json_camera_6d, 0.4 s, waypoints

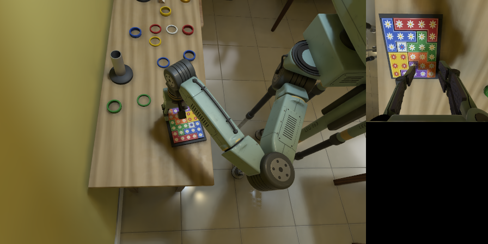R -33 -37 835, -10 39 91, -97 18 -18, 54. Base. Camera 809, 9 -39 -91
{"arm": {"position": [-0.033, -0.037, 0.835], "rotation": [0.233, 0.902, -0.364, -0.968, 0.179, -0.178], "gripper": 0.054}, "base": [0.000, 0.000, 0.000]}

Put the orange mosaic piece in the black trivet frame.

{"arm": {"position": [-0.027, -0.062, 0.778], "rotation": [0.233, 0.902, -0.363, -0.968, 0.180, -0.175], "gripper": 0.084}, "base": [0.000, 0.000, 0.000]}
